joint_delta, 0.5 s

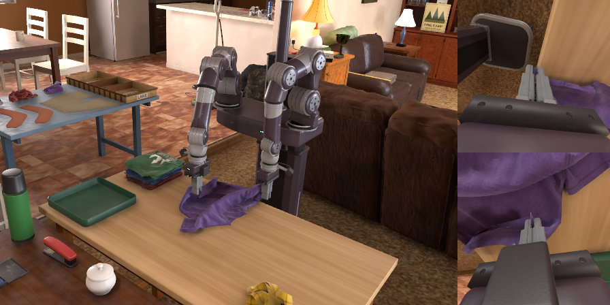R joints -22 38 44 68 0 29 -68, 458 -27 884, 1 1 -100, 100 1 1, 4. L joints -12 -4 96 90 -2 -2 -75, 229 153 832, 0 0 -100, 100 1 0, 7. Torso joints 787. Base. Camera 1603 943 1711, -74 -53 -40, -60 80 5

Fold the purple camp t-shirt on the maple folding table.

R582479480499490520426499 L500500500500501500499498 B500500500
